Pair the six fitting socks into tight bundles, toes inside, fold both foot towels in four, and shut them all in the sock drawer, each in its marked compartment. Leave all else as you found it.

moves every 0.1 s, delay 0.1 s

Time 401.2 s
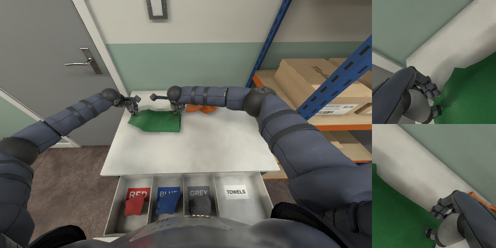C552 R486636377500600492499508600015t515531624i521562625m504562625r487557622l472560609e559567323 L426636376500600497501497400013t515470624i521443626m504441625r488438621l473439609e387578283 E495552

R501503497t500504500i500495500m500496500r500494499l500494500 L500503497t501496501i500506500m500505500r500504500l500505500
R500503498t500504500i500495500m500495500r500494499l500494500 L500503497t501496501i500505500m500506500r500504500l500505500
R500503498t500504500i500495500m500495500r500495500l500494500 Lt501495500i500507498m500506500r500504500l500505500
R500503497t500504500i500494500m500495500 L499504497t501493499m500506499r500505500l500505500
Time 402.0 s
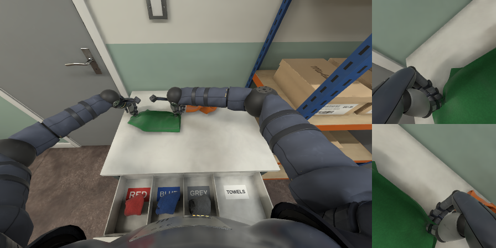C552 R486635375500600493499507600002t515537625i522554627m504554627r487547622l472549609e559567323 L426636375500600497501497400000t514462625i521450626m503451626r487450622l473450609e386578282 E495552

R500504499t501518494i498489496m501494496 Lt505466483i498519491m502511494
Rt503532487i498483493m501491495 Lt506466481i498519490m502511494
Rt505540479i498477489m501488493 Lt507470483
Lm502509495
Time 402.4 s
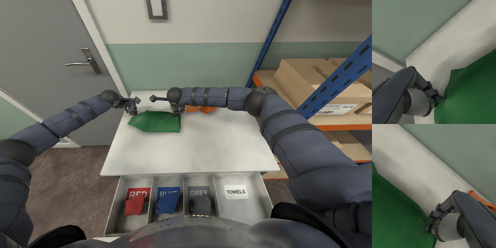C552 R486635375500600492499508600000t515538625i521553626m504552626r487547622l472549609e559567323 L426636375500600497501497400000t512453622i521454624m503454625r488453622l473451609e386578282 E495552

Li498516491
R501503500 L500502500
R501498501t505539480 L500497499
R502493501 L500491499t507474485
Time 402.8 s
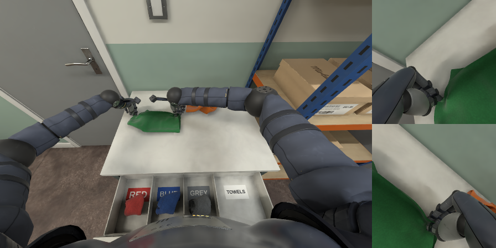C552 R486635374500600492499508600000t515540624i521553626m503551626r487547622l472549609e560566323 L426636374500600497501497400000t513452621i521454624m503453625r488453621l473451609e385578282 E495552

R502488500i497476489 L500486500
R501484500501500500500m502488494 L500483499
R501483500 L501482498
R501483500501500500500 L500483498
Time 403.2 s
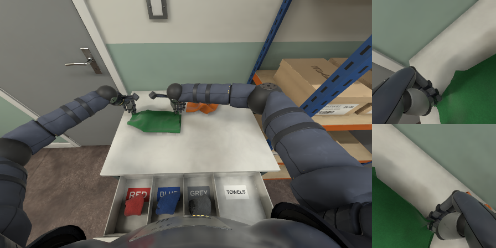C552 R487629374500600493499507600000t515541624i522552626m503550626r487547622l472549609e561563323 L426629374500600497501497400000t513451621i521454624m503453625r488453621l473451609e384575282 E495552

R501484500 L500483499
R501484500t505537480m502488494 L500483499
R501485500501499500500 L500485499
R501488500 L500487499499500501500t506480489i498512494m502505496r500496500l500498500
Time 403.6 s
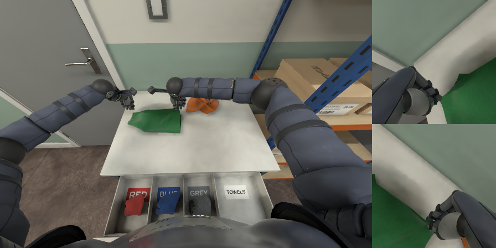C552 R487622374500600494499506600000t515542624i522552626m503550626r487547622l472549609e563559323 L426622373500600497501497400000t513451621i521454624m503453625r488453621l473451609e383573281 E495552

R501493500 L501493499t504486492i500508496m501503497l500496500
L501498500500500500500t502490495i500505498m501502498
Lt500499498i499501500m500501499
Lt499507501i498496501m500499500
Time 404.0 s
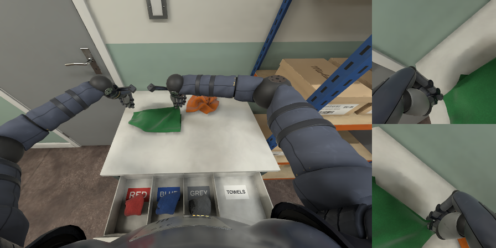C552 R488620375500600494498506600000t515542624i522552626m503550626r487547622l472549609e563558323 L426620373500600496501496400000t514451620i524452625m504451625r488450621l473447609e383572282 E495552

hold
R500500499 Lt499505501i500498500m500499501
L500501500t499505501i501494502m499497501r500498500l499499500
L501503502t499513502i502489503m498490502r499491501l499493501
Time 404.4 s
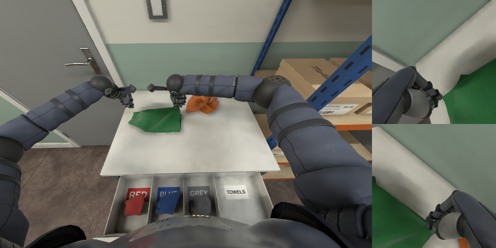C552 R487620374500600494498506600000t515542624i522552626m503550626r487547622l472549609e563558323 L426620373500600496501496400000t513454620i523452625m503451625r488449621l473447609e383572282 E495552

L501505503501500500500t499523502i503480503m498483502r500486501l499485501
L501506503t500524502i501479502m500483501r500483500l500485500
L501507503501500500500t501515501i501483500m501487500r501490499
L501507504502500500500i499490498m502490499r500491499l501492499
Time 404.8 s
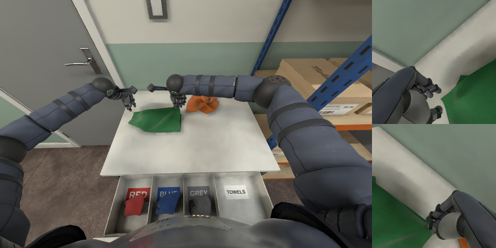C552 R487620374500600494498506600000t515542624i522552626m503550626r487547622l472549609e563558323 L426623374500600497501497400033t513479623i525431629m502431626r487432622l472431610e384573282 E495552

L501508503i498495497m501495499l500494499
L501508503502500499500t501500500i498497498
L501508502t501499501i498499499l500498500
L501509502501500500500
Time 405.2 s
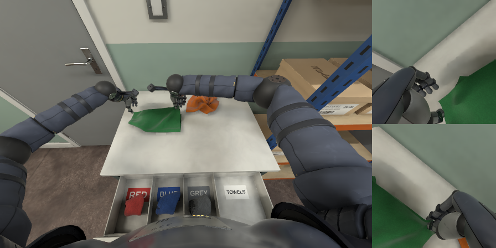C552 R488620374500600494498506600000t515542624i522552626m503550626r487547622l472549609e563558323 L427626376500600500501500400040t514481623i522426626m503427625r487426621l472425609e385575282 E495552

L501509502
L501509501501500500500t501499501m501500500e501500501
L501508500
L500508501
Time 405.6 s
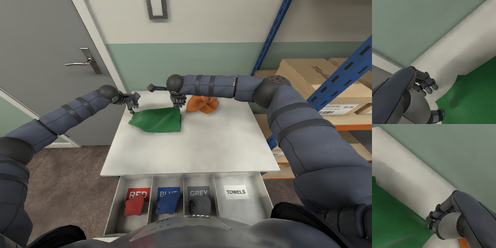C552 R488621374500600494498506600000t515542624i522552626m503550626r487547622l472549609e563558323 L427630377500600501501501400039t515480625i522426626m504426625r487426621l472424609e385576282 E495552

L501509500
L501508500
L500507500
L500507500
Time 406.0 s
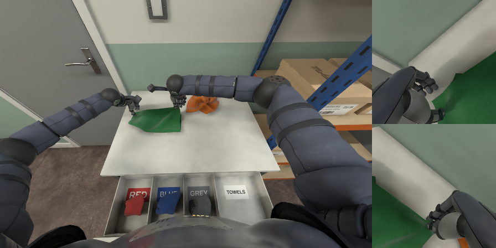C552 R488621374500600494498506600000t515542624i522552626m503550626r487547622l472549609e563558323 L427634377500600501501501400038t515480625i522426626m504426625r487426621l472424609e386578282 E495552

L500505500
L500502500
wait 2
L500500500
L500501500
L500502500
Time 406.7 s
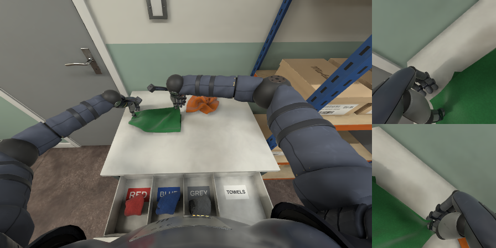C552 R487621374500600494498506600000t515542624i522552626m503550626r487547622l472549609e563558324 L427636377500600501501501400038t515480625i522426626m504426625r487426621l472424609e387579282 E495552

L500502500
L500502500
hold
L500502500t500500499
L500503500
hold
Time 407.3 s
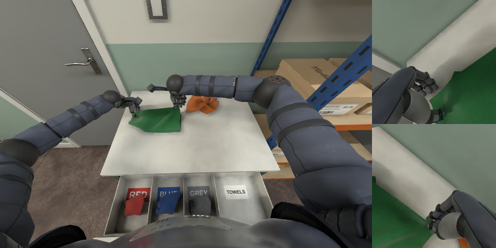C552 R487621374500600495498505600000t515542624i522552626m503550626r487547622l472549609e563558324 L427636377500600501501501400039t515480624i522426626m504426625r487426621l472424609e387579283 E495552

Lt501499500
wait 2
Lt501496501i499507500m500505500r500504500l500505500
L500502499
L500502498t500495500i500507500m500505500r500504500l500505500
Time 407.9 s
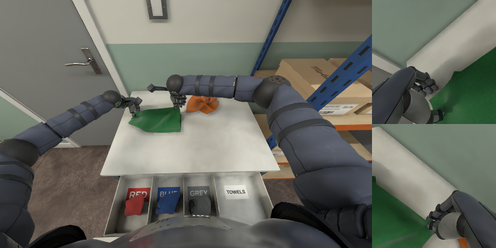C552 R487621374500600495498505600000t515542624i522552626m503550626r487547622l472549609e563558324 L427636377500600501501501400031t515478625i521433626m504431625r487430621l472429609e387579283 E495552

L500503497t500494500i500507500m500505500r500504500l500505500
L500503497t500494500i500507500m500505500r500504500l500505500
L500503497t501494500i500507500m500505500r500504500l500505500
Lt501494500i500507500m500505500r500504500l500505500
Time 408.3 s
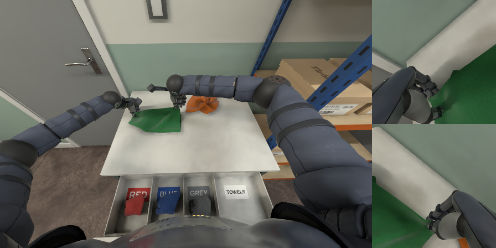C552 R487621374500600495498505600000t515542624i522552626m503550626r487547622l472549609e563558324 L427636376500600501501501400020t514473625i521440626m504436626r487434621l472434609e386579282 E495552

L499503498t501494500i500507500m500505500r500504500l500505500
L499504497t501494499i500508499m500506499r500504500l500505500
L500504497t500493500i500508499m500506500r500504500l500505500
L500504497i500507498m500505500r500504500l500506500
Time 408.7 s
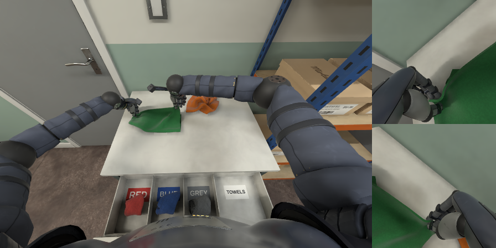C552 R487620374500600495498505600000t515542624i522552626m503550626r487547622l472549609e563558324 L427636375500600501501501400007t515468625i521448626m504443625r487439621l472440609e385579281 E495552

L500504497t500494500m500505500r500504500l500506500
Lt500494499i500502499m500505499r500505500l500506500
L500505497t500497499m500505500r500505500l500506500
L500505496m500505500r500505500l500505500
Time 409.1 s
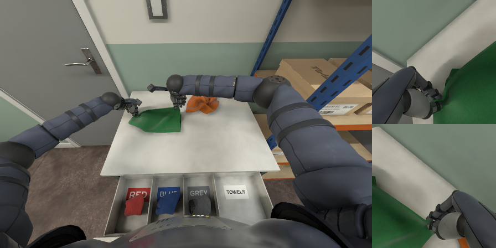C552 R487621374500600495498505600000t515542624i522552626m503550626r487547622l472549609e563558324 L427636374500600501501501400002t515466625i521451625m504448626r487445621l472448610e385579281 E495552

Lt500496499i500503499m500503499r500506500
L499504498t502484495i499508497m500503497r500506500
Lt503470489i498515494m500506496
Lt505460480i497521489m501509494
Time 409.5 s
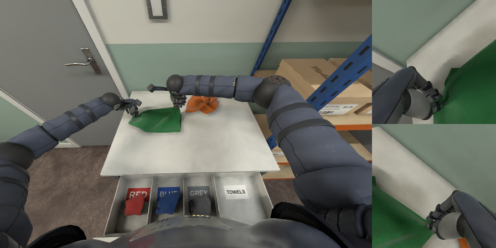C552 R487621374500600495498505600000t515542624i522552626m503550626r487547622l472549609e563558324 L427636373500600501501501400000t515465625i521451625m504450625r487452622l472451610e385579280 E495552

Lm501509495
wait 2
R500500501
R500498501 L499497500
R500497501 L498490500
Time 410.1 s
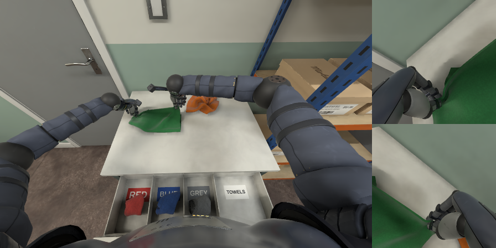C552 R487620375500600495498505600000t515542624i522552626m503550626r487547622l472549609e563558324 L427636373500600501501501400000t515462624i521450626m504450625r487453621l472451610e384579280 E495552

R500496500 L498485500t505464481
R500495500501500500500 L498482500
R500493500 L499480500
R501492500 L499480501499500500500
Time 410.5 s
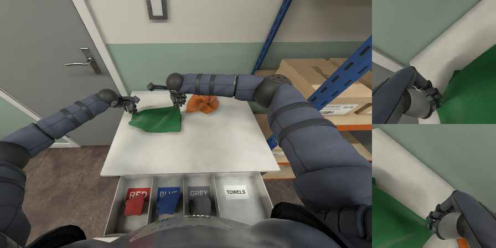C552 R487618375500600495498505600000t515542624i522552626m503550626r487547622l472549609e563557324 L426628373500600501501501400000t515462624i521450626m504450625r487453621l472451610e383576280 E495552

R501491501 L499480501
R500491501501499500500 L499479501
R500489501 L499478501
R501488501 L500478501
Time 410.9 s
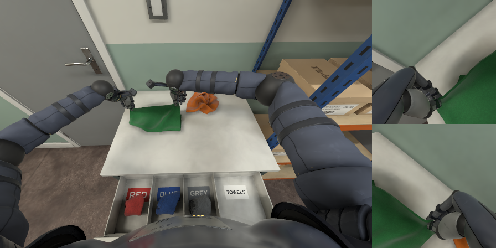C552 R487615375500600496497504600000t515542624i522552626m503550626r487547622l472549609e564555324 L426620374500600500501500400000t515462624i521450626m504450625r487453621l472451610e383573281 E495552

R501487502 L500477501
R501486502 L501476501
R501482503501500500500 L501476502
R502480503 L501476503e502487507
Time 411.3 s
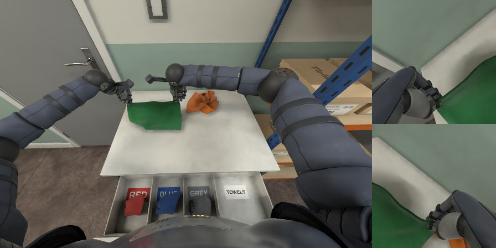C552 R488609376500600496497504600000t515542624i522552626m503550626r487547622l472549609e565552324 L426610374500600500501500400000t515462624i521450626m504450625r487453621l472451610e383569282 E495552

R502478504 L502475504
R503476505 L502475504
R503475505 L502475505
R502475505501500499500 L501475505
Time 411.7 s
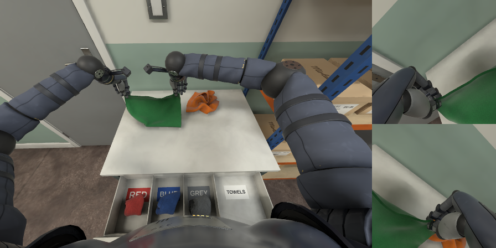C552 R489598378500600497497503600000t515542624i522552626m503550626r487547622l472549609e565546323 L427599376500600500501500400000t515462624i521450626m504450625r487453621l472451610e384564285 E495552

R502475506 L502475505
R501475506 L502476506
R502476506 L501476506
R502477506 L501477506
